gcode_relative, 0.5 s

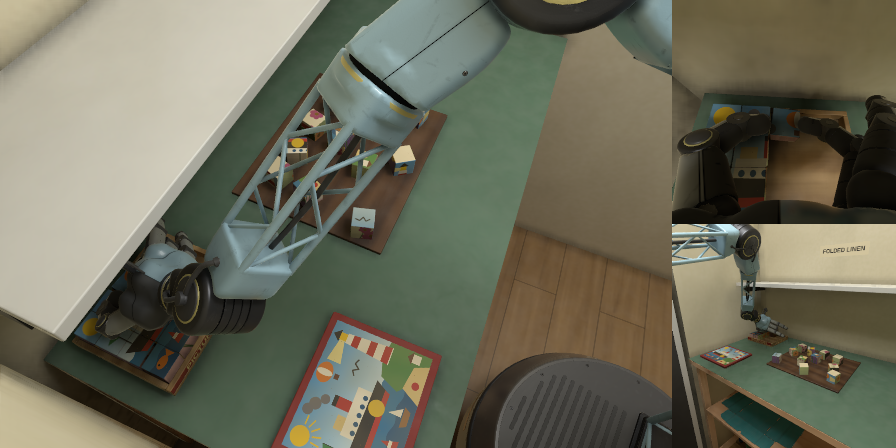R 930 374 57, 78 9 -62, 15 -99 5, 33, tips 0 -29 157, 30 110 168, 0 27 160, -30 110 168. Camera 482 459 738, 29 -45 -84, -83 -56 1

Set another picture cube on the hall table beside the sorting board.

G91 G1 X-3.4 Y-68.1 Z31.7 A-0.3 B1.5 C-1.2 S39.4
M100 (thumb) 0.0 -2.6 0.8
M100 (index) 0.0 12.2 -8.8
M100 (middle) 0.0 2.9 0.1
M100 (ring) 0.0 11.1 -8.1
